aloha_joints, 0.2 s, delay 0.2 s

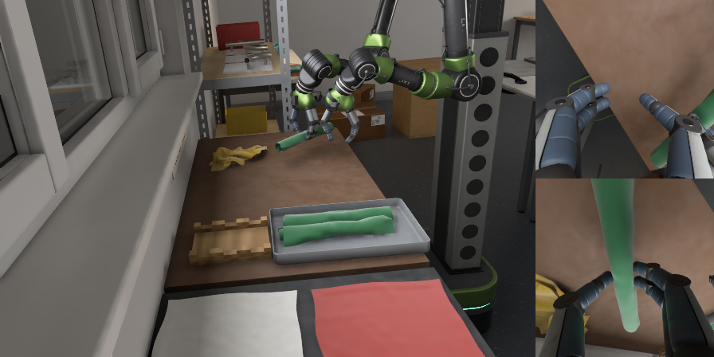R joints -45 22 82 -35 -100 -91, 491 127 882, 0 14 -99, -65 75 11, 25, tips 0 -24 146, 12 18 148, -12 19 148. L joints 13 -17 130 26 -81 141, 395 248 901, 1 1 -100, 87 -49 0, 40, tips 0 29 145, 12 -28 146, -12 -28 147. Torso joints 656. Base. Camera 671 1634 1370, -3 -92 -39, -100 6 -7
[0.230, -0.297, 2.263, 0.448, -1.419, 2.453, 0.32, 0.000, 0.029, 0.145, 0.012, -0.028, 0.146, -0.012, -0.028, 0.147, -0.792, 0.389, 1.427, -0.607, -1.747, -1.586, 0.20, 0.000, -0.024, 0.146, 0.012, 0.018, 0.148, -0.012, 0.019, 0.148, 0.656, 0.000, 0.000, 0.000]

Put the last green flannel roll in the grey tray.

[0.231, -0.297, 2.263, 0.449, -1.419, 2.453, 0.32, 0.000, 0.029, 0.145, 0.012, -0.029, 0.146, -0.012, -0.028, 0.147, -0.792, 0.389, 1.428, -0.607, -1.748, -1.587, 0.08, 0.000, -0.006, 0.140, 0.012, 0.004, 0.143, -0.012, 0.003, 0.143, 0.656, 0.000, 0.011, 0.000]
